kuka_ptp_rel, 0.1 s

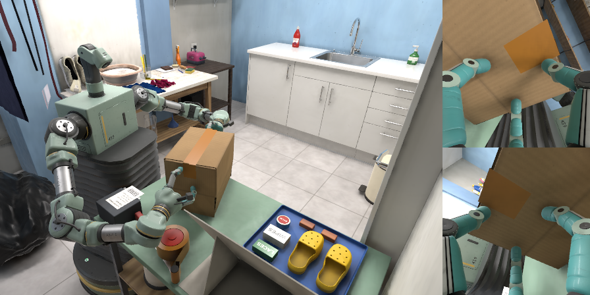R joints 53 41 -36 73 -68 103 -108, 522 -166 939, -16 99 1, 0 1 -100, 79, tips 0 -48 147, 41 24 146, -41 24 146. L joints 37 56 -34 107 -52 57 -87, 473 149 935, 16 -99 0, 0 0 100, 80, tips 0 48 147, 42 -24 147, -41 -24 147. Torso joints 218. Base. Camera 969 -846 1544, -34 79 -50, 91 41 1

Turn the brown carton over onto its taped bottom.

R: PTP_REL {A1 -0.12, A2 -0.15, A3 -0.01, A4 0.25, A5 0.01, A6 -0.39, A7 0.24}
R: GRIP(79.7)
L: GRIP(79.8)
